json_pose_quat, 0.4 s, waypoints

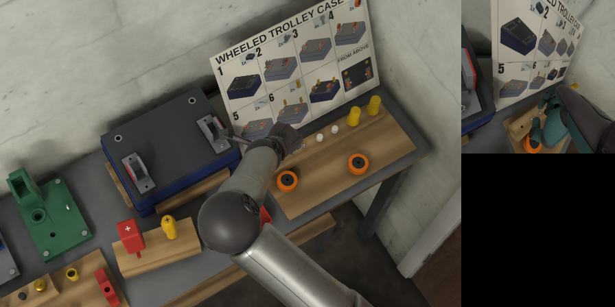R 583 58 853, 1 0 -100, 80 -60 1, 9, tips 18 30 107, 18 64 108, 6 43 74, -10 40 66, -22 39 59. Base. Camera -82 262 2330, 42 -6 -91, -17 -99 -1
{"arm": {"position": [0.583, 0.058, 0.853], "rotation": [0.003, 0.895, 0.445, 0.005], "gripper": 0.009, "thumb": [0.018, 0.030, 0.107], "index": [0.018, 0.064, 0.108], "middle": [0.006, 0.043, 0.074], "ring": [-0.010, 0.040, 0.066], "little": [-0.022, 0.039, 0.059]}, "base": [0.000, 0.000, 0.000]}

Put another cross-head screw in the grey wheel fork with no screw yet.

{"arm": {"position": [0.580, 0.038, 0.814], "rotation": [0.001, 0.864, 0.503, 0.000], "gripper": 0.010, "middle": [0.006, 0.044, 0.074], "little": [-0.021, 0.039, 0.059]}}
